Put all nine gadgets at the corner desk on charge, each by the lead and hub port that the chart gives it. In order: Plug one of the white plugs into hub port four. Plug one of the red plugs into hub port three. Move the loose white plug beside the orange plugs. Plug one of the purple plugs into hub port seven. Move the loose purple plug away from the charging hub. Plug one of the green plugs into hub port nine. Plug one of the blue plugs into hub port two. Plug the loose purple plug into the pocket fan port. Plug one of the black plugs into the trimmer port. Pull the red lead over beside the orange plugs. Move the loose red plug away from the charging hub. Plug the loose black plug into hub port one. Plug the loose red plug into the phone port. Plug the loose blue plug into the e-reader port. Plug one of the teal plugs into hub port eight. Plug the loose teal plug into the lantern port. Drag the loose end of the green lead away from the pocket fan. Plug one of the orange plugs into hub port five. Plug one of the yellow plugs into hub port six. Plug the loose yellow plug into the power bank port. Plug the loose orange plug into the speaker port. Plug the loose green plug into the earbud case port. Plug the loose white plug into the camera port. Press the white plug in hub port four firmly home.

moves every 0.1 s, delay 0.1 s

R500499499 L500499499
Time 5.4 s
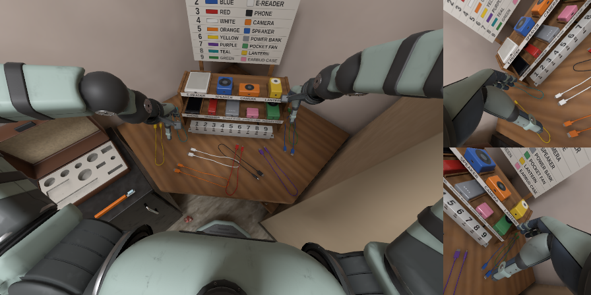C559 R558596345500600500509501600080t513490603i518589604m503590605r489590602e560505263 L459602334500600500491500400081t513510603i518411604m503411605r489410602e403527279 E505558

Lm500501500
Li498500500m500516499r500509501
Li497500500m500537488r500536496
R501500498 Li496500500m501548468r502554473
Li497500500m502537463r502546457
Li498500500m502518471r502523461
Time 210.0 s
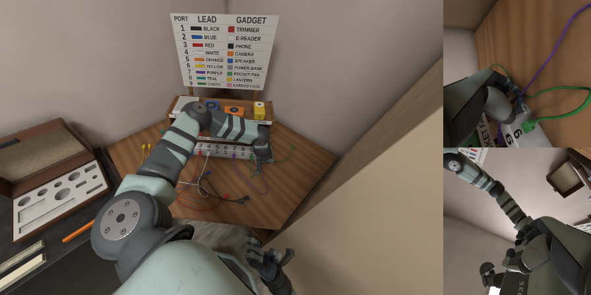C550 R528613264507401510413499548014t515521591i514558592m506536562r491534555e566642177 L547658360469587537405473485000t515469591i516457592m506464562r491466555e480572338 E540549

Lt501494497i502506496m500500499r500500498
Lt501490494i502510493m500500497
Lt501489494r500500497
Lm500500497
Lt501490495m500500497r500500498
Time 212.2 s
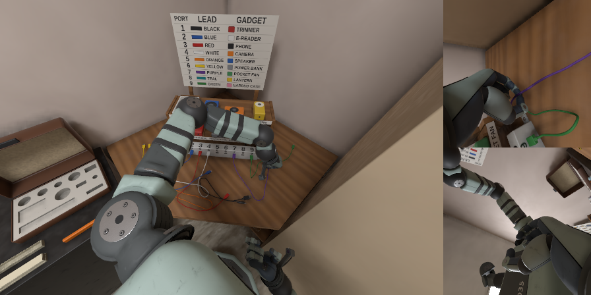C550 R528613264507401510413499548014t515521591i514558592m506536562r491534555e566642177 L553649345480593532402481493000t515468590i517458591m506463553r491464547e478568339 E540549

L513528462489508490500e495531502
L508534469490507492500
L505531477492506493500
L503523485495505495500
L501515491497502497500
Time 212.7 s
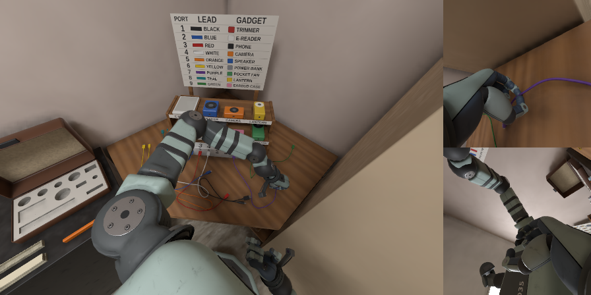C550 R528613264507401510413499548014t515521591i514558592m506536562r491534555e566642177 L561662326499599516400498509000t515468590i517458592m506463553r491464547e477581339 E540549

L500508494
L499503497500500500500
hold
hold
hold
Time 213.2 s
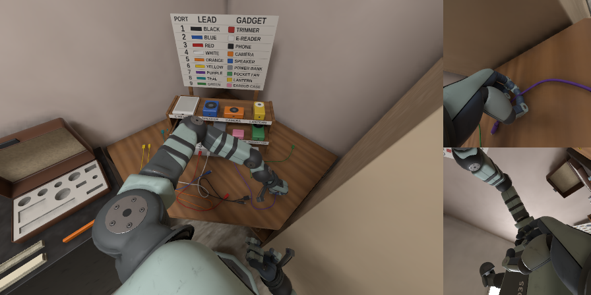C550 R528613264507401510413499548014t515521591i514558592m506536562r491534555e566642177 L561667324502599514401500511000t515468590i517458592m506463553r491464547e476585339 E540549

Lt501492496i501508494
Lt500499499i500499498m500500504r500501503
Lt499507501i498489500m500501508r500501504
Lt499510502i497486500m499500507r500503506
L500499499t500511502i498486501m499500505r500502506
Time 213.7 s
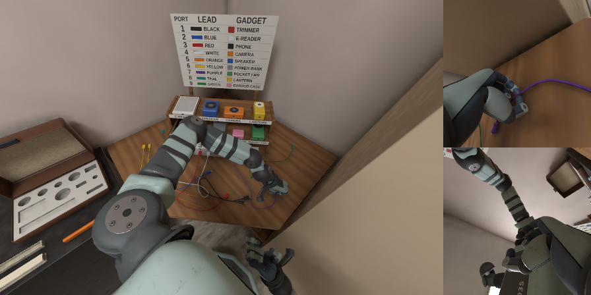C550 R528613264507401510413499548014t515521591i514558592m506536562r491534555e566642177 L561667324501599514401500511000t515469589i516455591m506463556r491465549e476585339 E540549

L500498499t500506500i499493500m500500502r500501504
L500492499m500500502
L499485499r500499501
L499476500i500501500
L499471502t500499500
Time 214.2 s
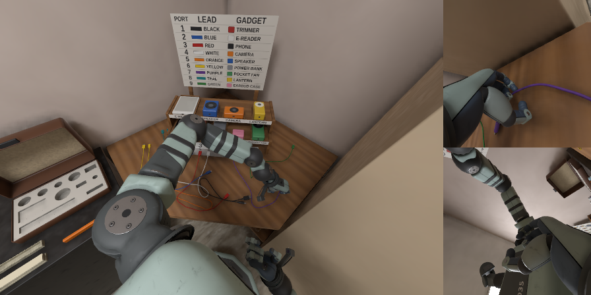C550 R528613264507401510413499548014t515521591i514558592m506536562r491534555e566642177 L561664324502599514401500511013t514478590i514443591m505463562r491467555e476583339 E540549

L500468511502498500500t500497499i500502499e495483502
L501470525504495500500t500499500i500501500e494486503
L502482541505493500500
L503497550505493500500
L502512544504495500500
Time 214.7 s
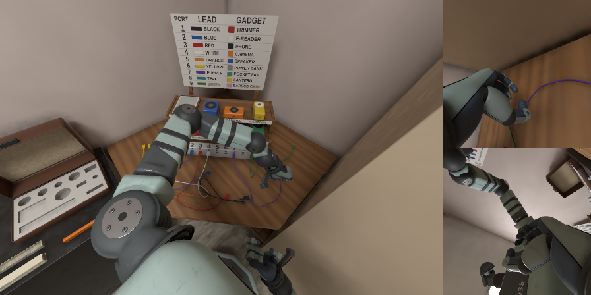C550 R528613264507401510412499548014t515521591i514558592m506536562r491534555e566642177 L562650334501598518400500505011t514477590i514444591m505463562r491466555e473575340 E540549

L501521530503496500500
L500516514
hold
hold
hold
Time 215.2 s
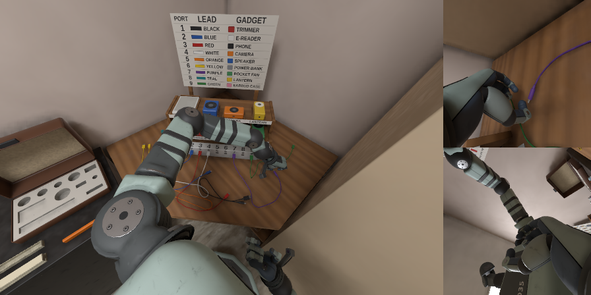C550 R528613264507401510413499548014t515521591i514558592m506536562r491534555e566642177 L562656348499598522400500499011t514477590i514444591m505463562r491466555e474577339 E540549

hold
L498500500 B500500498
L495500501500499500500 B501501495
L491499502500498500500 B501501491
L488499503500497500500 B502501488
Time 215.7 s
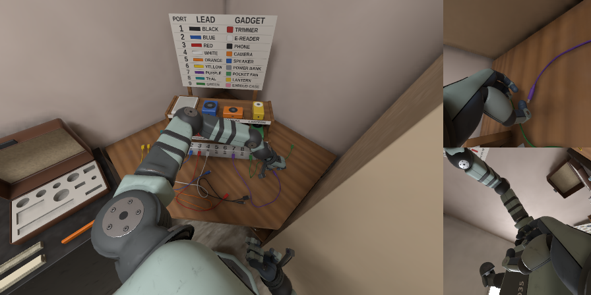C550 R528613264507401510413499548014t515521591i514558592m506536562r491534555e566642177 L561656349499597522400500498011t514477590i514444591m505463562r491466555e473578340 E540549

L485499503500497500500 B503502485
L484499503500497500500 B503503482
L482500504500496500500 B503503480
L480500504500495500500e483502501 B503502478
L479499504500495500500e480503501 B504502478
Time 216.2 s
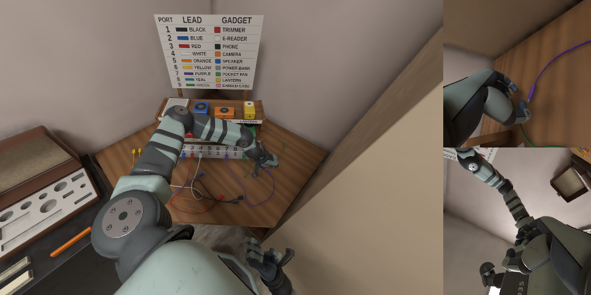C550 R528613264507401510413499548014t515521591i514558592m506536562r491534555e566642177 L552656351498597522400500491011t514477590i514444591m505463562r491466555e466577340 E540549

L480499503500496500500 B504502477
L480499503500496500500 B503503478
L481499503500496500500 B503503479
L482499502500496500500 B503502481
L484499501500497500500 B503502483
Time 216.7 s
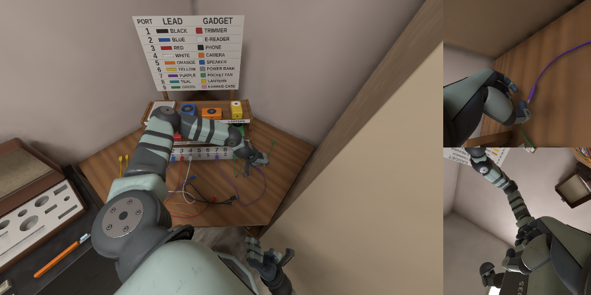C550 R528613264507401510412499548014t515521591i514558592m506536562r491534555e566642177 L542656353496598522401500484011t514477590i514444591m505463562r491466555e456577340 E540549

L487500501500497500500 B502502486
L490499500 B502501489
L493499499500499500500 B501501492
L497499499
hold
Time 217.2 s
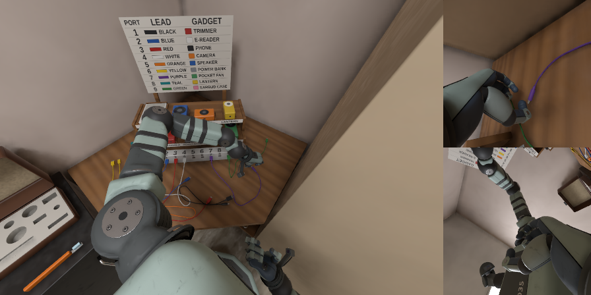C550 R528613264507401510413499548014t515521591i514558592m506536562r491534555e566642177 L536656354496598522402500480011t514477590i514444591m505463562r491466555e451577339 E540549

hold
hold
hold
L504486466497504500500
L507475442495507499500
L502480474499503499500
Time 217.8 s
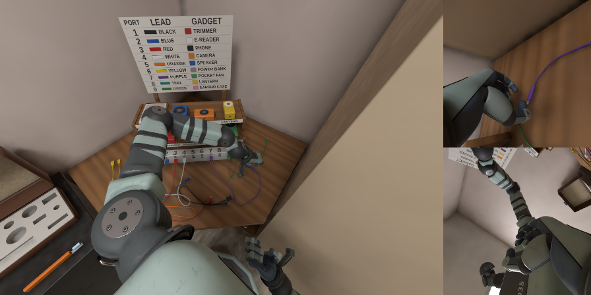C550 R528613264507401510413499548014t515521591i514558592m506536562r491534555e566642177 L537655349496598520402500482011t514477590i514444591m505463562r491466555e451576339 E540549

L495497525503496501500
L492514543503494501500
L493522533502496500500
L495516515
hold
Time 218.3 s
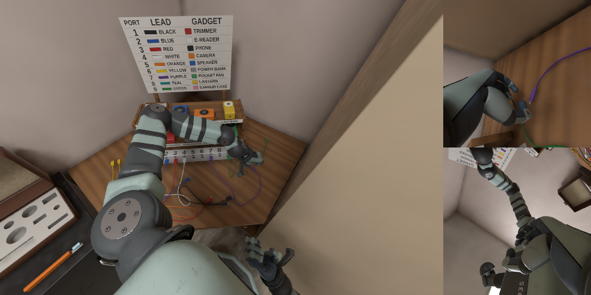C550 R528613264507401510413499548014t515521591i514558592m506536562r491534555e566642177 L536655353495598521402500479011t514477590i514444591m505463562r491466555e451575339 E540549

L500499498501500500500
hold
L501500500500499500500
L505505501500491500500e510507501
L509510501500484500500
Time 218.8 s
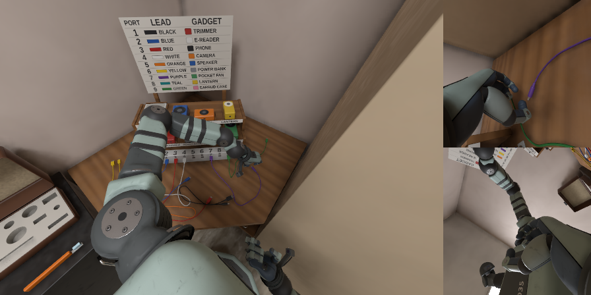C550 R528613264507401510412499548014t515521591i514558592m506536562r491534555e566642177 L535656355495597522402500479011t514477590i514444591m505463562r491466555e451576340 E540549

L511513500500480501500
L511513501501480501500
L507515500501487500500
L502515499
L499513499
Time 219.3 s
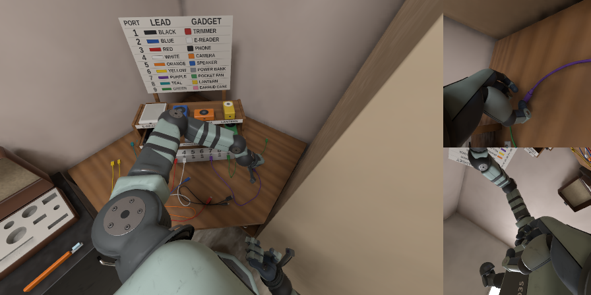C550 R528614264507401510413498548014t515521591i514558592m506536562r491534555e566642177 L540663356489597520413500451011t514477590i514444591m505463562r491466555e462581340 E540549

L499508499t500499500i500501500
L500504499t500496500i500505500
hold
hold
Lt500498500i500504501
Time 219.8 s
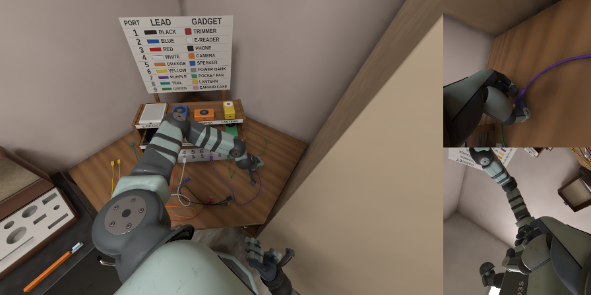C550 R528614264507401510413499548014t515521591i514558592m506536562r491534555e566642177 L540667356489597520413500450007t514475590i515447591m505463562r491466555e463583340 E540549

Lt500498500i500504501
Li500504501
Lt500498500i500505500
Lt500497500i500505500
Lt500501500i500501500
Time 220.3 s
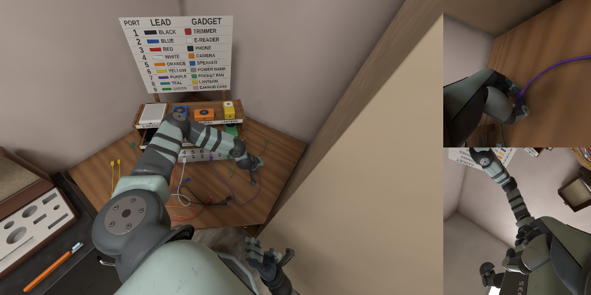C550 R528614264507401510413499548014t515521591i514558592m506536562r491534555e566642177 L540667356489597520413500450002t514472591i515451592m505463562r491466555e463583340 E540549

Lt501498499i501502499m500500499r500500499
L498502499t501497498i501503498m500500497r500500497
hold
Lt500496498i500504499m500500497
Lm500500497r500500498
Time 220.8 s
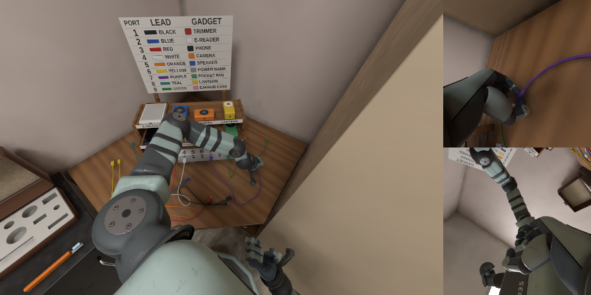C550 R528614264507401510413499548014t515521591i514558592m506536562r491534555e566642177 L540667356489597520413500450001t515471590i516453591m505463560r491466553e463583340 E540549

Li500503499r500500498
Lm500500497r500500498
L498500499t501495498i501504498r500500498
L498495499t502490495i502509495r500499498
L499488499t502485492i503514492m500500498
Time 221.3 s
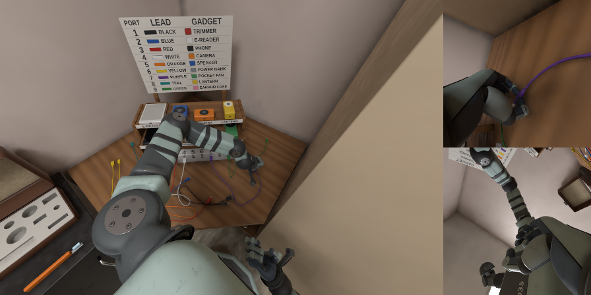C550 R528614264507401510413499548014t515521591i514558592m506536562r491534555e566642177 L540667355489597520413500450000t514471590i516453591m505463556r491466550e463583340 E540549

L500477499t501489495i501510495r500499498e496491501
L499469498500501500500t501494498i500506497m500500498e493488501
L495464494497505499500m500499498r500499498
L489460492494510497500
L479456493492515496500
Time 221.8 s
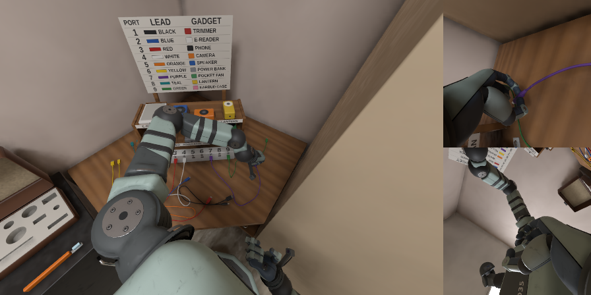C550 R528613264507401510413499548014t515521591i514558592m506536562r491534555e566642177 L538653354491598517411500455000t514470590i517453592m505463553r491464547e459577340 E540549

L470453499490518497500t502493497i500507496
L465456511489519497500
L466463522489518498500t502492496i501509495
L473476528491515498500t502490495i502510494
L484488527494510499500t502488494i503511493
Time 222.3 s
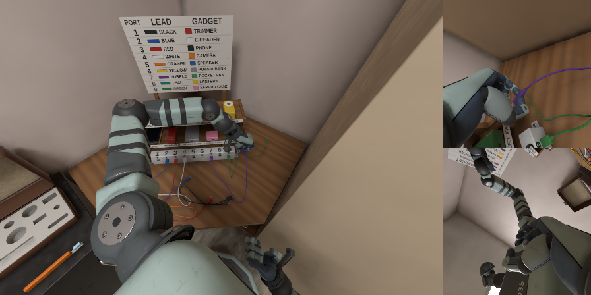C550 R528613264507401510412499548014t515521591i514558592m506536562r491534555e567642177 L523632359500600501401500484000t515470590i516453592m505462553r491464547e437569336 E540549

L492496517497505500500t502487493i503512492
L498498505t502485492i503514491
Lt502487493i503512492
Lt501492496i502508495
Lt501495497i501506496
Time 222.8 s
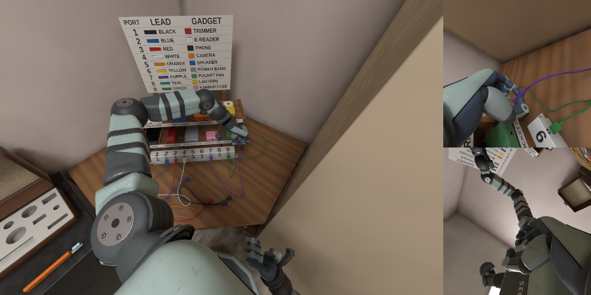C550 R528613264507401510413499548014t515521591i514558592m506536562r491534555e566642177 L520630365500600497400500491000t515470590i516454592m505462553r491464547e436567335 E540549

hold
L501500499
L501500499
hold
hold
L494507507499502498500
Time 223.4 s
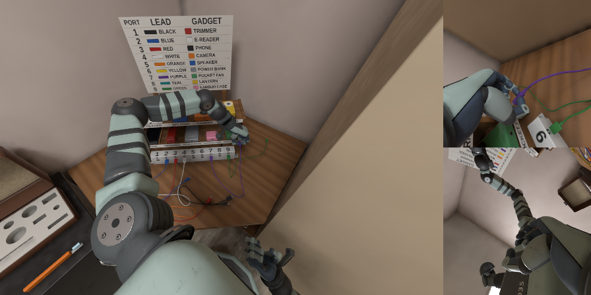C550 R528613264507401510413499548014t515521591i514558592m506536562r491534555e566642177 L520630365500600497400500491000t515471590i516454591m505462553r491464547e436567335 E540549

L488515516499503496500
L485519521498504494500e497514501
L486517520499504494500
L491510515
L497502509500501499500
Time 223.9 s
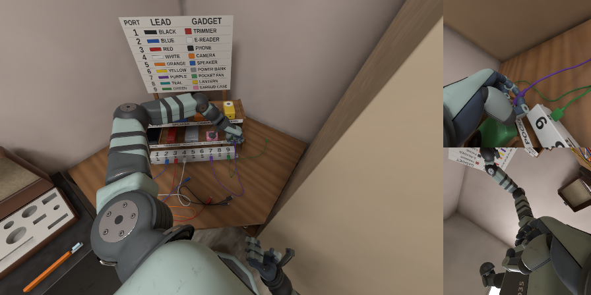C550 R528613264507401510413499548014t515521591i514558592m506536562r491534555e566642177 L515638373507600494400507496000t515471590i516454591m505462553r491464547e436572335 E540549

hold
L500499499
hold
hold
hold
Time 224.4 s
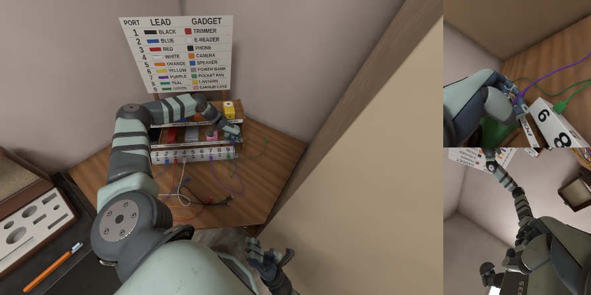C550 R528613264507401510413499548014t515521591i514558592m506536562r491534555e566642177 L514639375508600494400508497000t515471590i516454591m505462553r491464547e437572336 E540549

hold
L500498499
hold
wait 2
L500500499501500501500t501493497i502507496
hold
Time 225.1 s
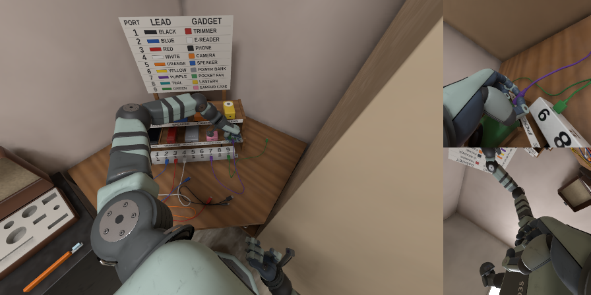C550 R528613264507401510413499548014t515521591i514558592m506536562r491534555e566642177 L514639375508600494400508497000t515471590i516454591m505462553r491464547e437572336 E540549

L501500498501500501500
Lt500492497i500508496
L500499500
hold
L500499501
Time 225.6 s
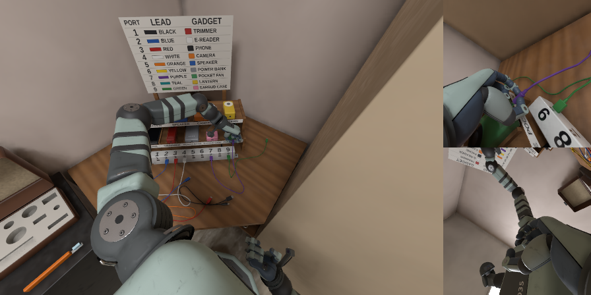C550 R528613264507401510413499548014t515521591i514558592m506536562r491534555e566642177 L514639376506600495400506497000t514470590i516454592m505462553r491464547e437572336 E540549

L500499501
L501499502500501500500
L501500501500502500500
L501499502500504500500
L500499502501505500500
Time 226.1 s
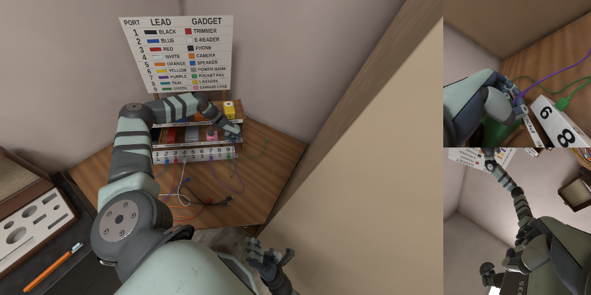C550 R528613264507401510413499548014t515521591i514558592m506536562r491534555e566642177 L514639377506600495400506499000t514470590i515454592m505462553r491464547e439572336 E540549

L500498501501504500500t502491496i502509494
Lt501489495i502510493
Lt502487493i503512492
Lt502485492i503513491
L500499500t502484491i503515489
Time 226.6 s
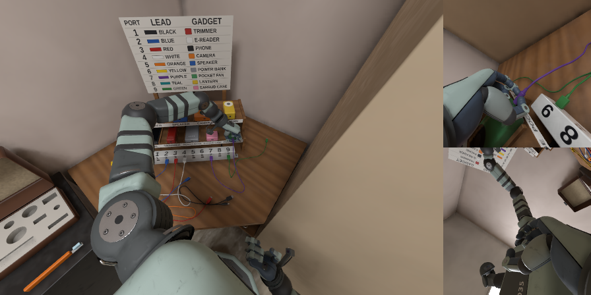C550 R528613264507401510413499548014t515521591i514558592m506536562r491534555e566642177 L514639378506600495400506504000t516470590i516454592m505462553r491464547e441571337 E540549

Lt502482490i504516488
hold
Lt502478485i505520483
L499499501501499500500t502477484i505521482
L499499502t502477483
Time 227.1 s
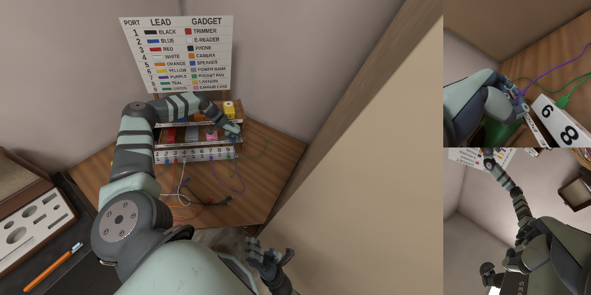C550 R528613264507401510413499548014t515521591i514558592m506536562r491534555e566642177 L514639378506600495400506504000t516470590i516454592m505462553r491464547e441571337 E540549

L498499503501500500500i505521481
L499499503501501500500
L500498503501502500500
L500498504501502500500
L498498504501502500500
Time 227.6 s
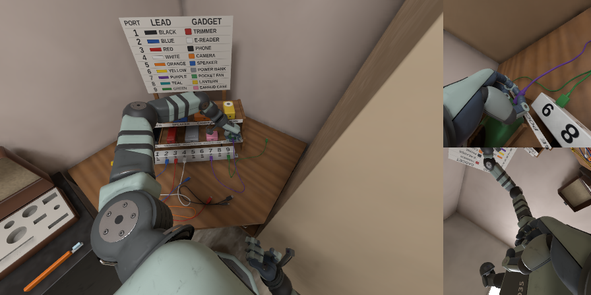C550 R528613264507401510413499548014t515521591i514558592m506536562r491534555e566642177 L514639378506600496400506506000t517469590i516454592m505462553r491464547e441571338 E540549

L498499504500502500500
L500499505500502500500
hold
L499498504
hold
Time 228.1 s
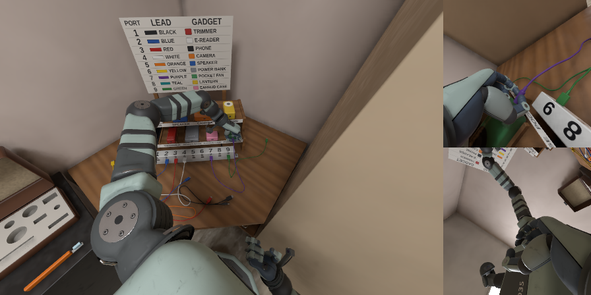C550 R528613264507401510413499548014t515521591i514558592m506536562r491534555e566642178 L514639379505600496401506510000t518469590i516454591m505462553r491464547e443571338 E540549

hold
hold
L498499504501499499500
L498499505
L497499506501499499500
hold
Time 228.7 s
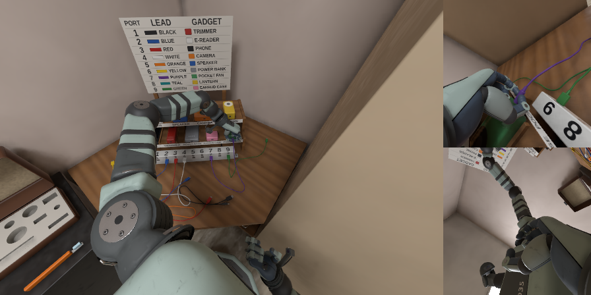C550 R528613264507401510413499548014t515521591i514558592m506536562r491534555e566642178 L514639379506600496401506510000t518469590i516454592m505462553r491464547e443571338 E540549

L498499507501500499500
L499499507501501499500
L498499507501501499500
L497499508501501500500
L497499508501501500500t498478484i505522481
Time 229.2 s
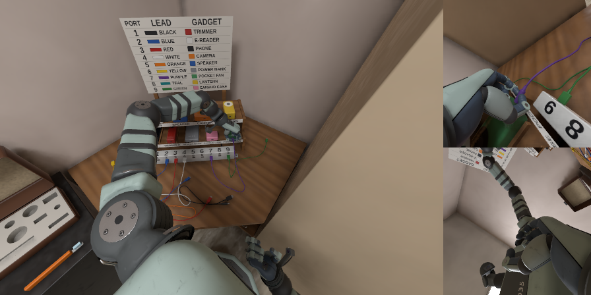C550 R528613264507401510413498548014t515521591i514558592m506536562r491534555e566643178 L514639380507600497401507512000t519469590i516454591m505462553r491464547e443571339 E540549

L498499508
hold
Lt499478483i505522482
hold
hold
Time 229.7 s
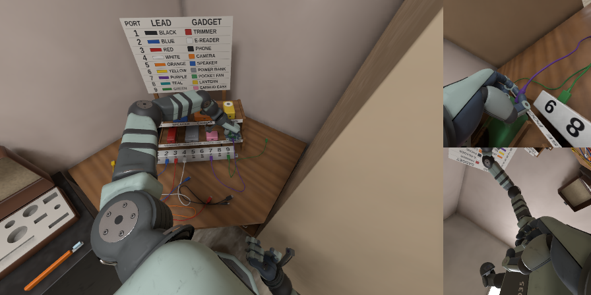C550 R528613265507401510413498548014t515521591i514558592m506536562r491534555e566643178 L514639381507600497401507514000t520468590i516454591m505462553r491464547e444571339 E540549

L498500505
L498500504t499483488i504518487
L497499504500500500500t499494497i501507497
Lt500501500i500501500
Li500499500
